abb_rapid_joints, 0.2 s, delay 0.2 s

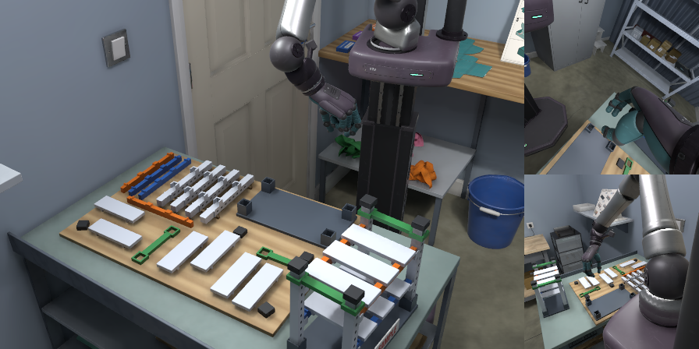R joints 43 46 32 93 10 69 -108, 453 -51 290, -21 -1 -98, -4 100 0, 27, tips 15 26 124, 23 68 125, 6 68 125, -10 40 66, -22 39 60. Torso joints 913. Base. Camera 1656 214 969, -78 -30 -55, -35 94 -2
MoveAbsJ [42.6,45.6,32.5,93.0,10.2,68.7,-108.0], vmax, fine, tool0;
g_MoveTo 26.6;
Set_thumb [15.1,26.1,124.5];
Set_index [23.5,67.7,125.0];
Set_middle [5.9,67.7,125.0];
Set_ring [-10.1,40.0,66.1];
Set_little [-21.7,39.2,59.6];
Set_torso [913.1];
Set_base [0.0,0.0,0.0];

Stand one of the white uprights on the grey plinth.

MoveAbsJ [42.7,45.9,32.4,92.6,10.2,69.0,-108.2], vmax, fine, tool0;
g_MoveTo 27.0;
Set_thumb [15.1,25.7,124.8];
Set_index [23.5,67.9,125.1];
Set_middle [5.9,67.9,125.1];
Set_ring [-10.1,40.4,66.0];
Set_little [-21.2,39.2,60.1];
Set_base [10.5,-30.0,-2.5];
